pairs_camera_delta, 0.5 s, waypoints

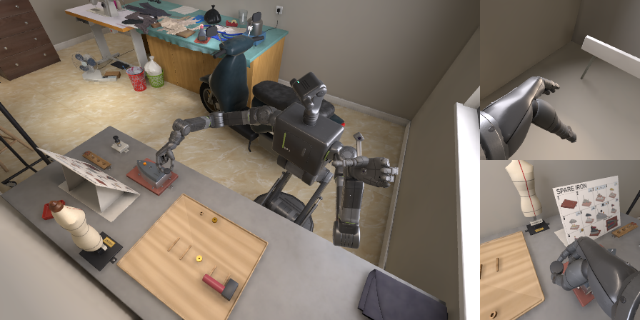R -365 46 1175, 11 98 18, -98 14 -17, 15, tips 15 26 124, 15 67 125, 7 45 62, -10 42 56, -22 42 51. L 289 12 576, -79 -3 -61, -61 -3 79, 96, tips 15 12 123, 21 -106 124, 4 -106 125, -13 -107 122, -28 -104 102. Base. Camera 1088, 3 -67 -74

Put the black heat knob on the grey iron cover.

R: position x=-106 y=-94 z=+40 rotation rx=-0.1 ry=+1.8 rz=+2.2 grip=-15 thumb thumb_x=+1 thumb_y=+17 thumb_z=-4 index index_x=+2 index_y=-16 index_z=-4 middle middle_x=+0 middle_y=-1 middle_z=+0 ring ring_x=-1 ring_y=+0 ring_z=+1 little little_x=+1 little_y=-1 little_z=+1 | L: position x=+0 y=+0 z=+0 | base forward=+0 left=+0 turn_left=+0.0
